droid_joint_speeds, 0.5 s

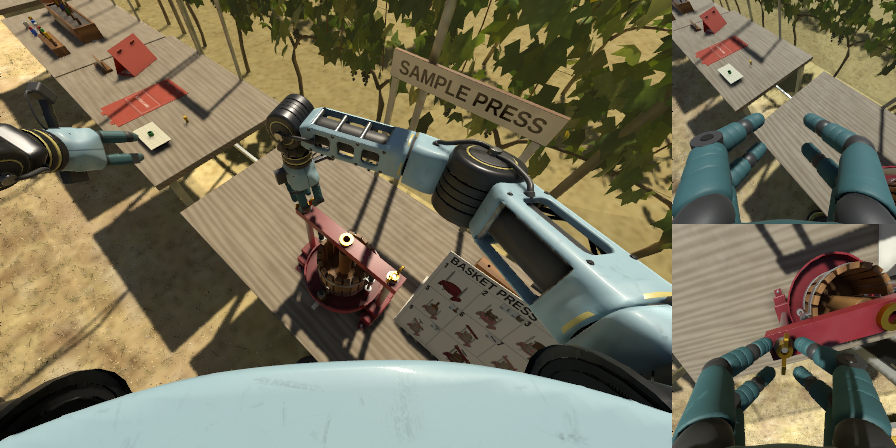R joints 74 -1 -82 63 -108 89 35, 499 58 323, 0 0 -100, -88 -47 0, 21, tips 18 -19 131, 19 19 131, -19 18 131, -19 -18 131. L joints 60 97 -63 124 -120 44 -48, 522 400 479, 77 0 -64, 0 -100 0, 40, tips 19 28 131, 19 -28 131, -19 -28 131, -19 28 131. Torso joints 880. Base. Camera 122 0 824, 52 -3 -86, -5 -100 0

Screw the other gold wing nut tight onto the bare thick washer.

[-0.03, -0.02, 0.01, -0.03, -0.03, -0.01, 0.33, 0.95, 0.000, 0.012, 0.000, 0.000, -0.013, 0.000, 0.000, -0.013, 0.000, 0.000, 0.013, 0.000, 0.00, 0.00, 0.00, 0.00, 0.00, 0.00, 0.00, 0.64, 0.000, 0.000, 0.000, 0.000, 0.000, 0.000, 0.000, 0.000, 0.000, 0.000, 0.000, 0.000, 0.000, 0.000, 0.000, 0.000]
